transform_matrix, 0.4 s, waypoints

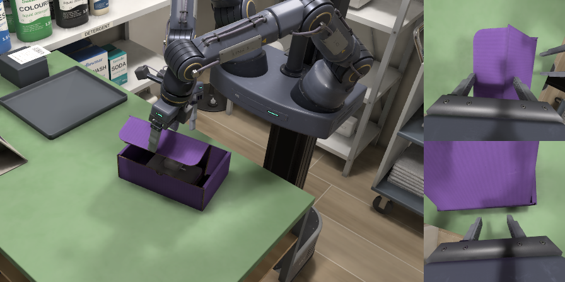R 460 -71 87, 28 30 -91, 25 -94 -23, 55. L 617 6 178, 4 -20 -98, -98 -19 0, 86. Base. Camera 1268 600 881, -64 -44 -63, -62 78 8
right matrix: 0.927 0.248 0.281 0.460 0.162 -0.941 0.296 -0.071 0.338 -0.229 -0.913 0.087; gripper: 0.055
left matrix: 0.190 -0.981 0.039 0.617 -0.960 -0.194 -0.203 0.006 0.207 0.001 -0.978 0.178; gripper: 0.086
base: 0.000 0.000 0.000

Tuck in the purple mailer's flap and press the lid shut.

right matrix: 0.929 0.237 0.285 0.471 0.152 -0.945 0.290 -0.039 0.338 -0.226 -0.914 0.057
left matrix: 0.196 -0.980 0.039 0.588 -0.958 -0.200 -0.206 0.004 0.209 0.003 -0.978 0.150
